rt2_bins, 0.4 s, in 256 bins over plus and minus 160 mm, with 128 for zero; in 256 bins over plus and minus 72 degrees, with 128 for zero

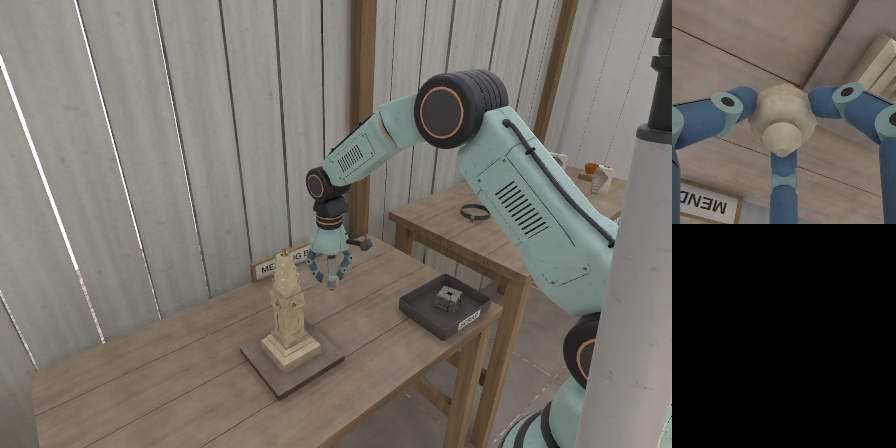R 545 39 155, -1 0 -100, 4 100 0, 33, tips 0 -26 146, 21 12 146, -21 12 146. Base. Camera -88 518 720, 70 -55 -46, -62 -79 0

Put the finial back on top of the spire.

0 128 150 183 128 128 157 222 128 128 128 128 128 128 128 128 128 128 128 128
